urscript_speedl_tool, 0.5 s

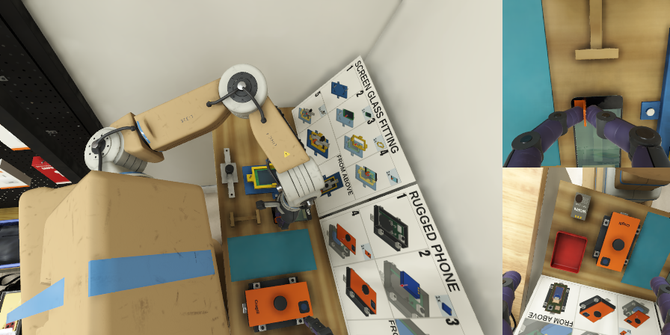R 186 489 -103, 0 100 0, -36 0 93, 126, tips 0 -74 146, 0 74 147. L 177 759 221, 0 100 0, -14 0 99, 0, tips 0 7 147, 0 -9 147. Base. Camera 792, 11 89 45, 99 -12 0

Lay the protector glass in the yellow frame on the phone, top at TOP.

speedl(in_tool([0.000, 0.000, 0.000, 0.00, 0.00, 0.00]), a=5) # right
rq_move(0) # right
set_thumb([0.000, 0.000, 0.000]) # right
set_index([0.000, 0.000, 0.000]) # right
speedl(in_tool([0.000, -0.001, -0.017, 0.00, 0.00, 0.00]), a=5) # left
rq_move(255) # left
set_thumb([0.000, -0.027, -0.018]) # left
set_index([0.000, 0.039, -0.028]) # left
set_base([0.000, 0.000, 0.000])
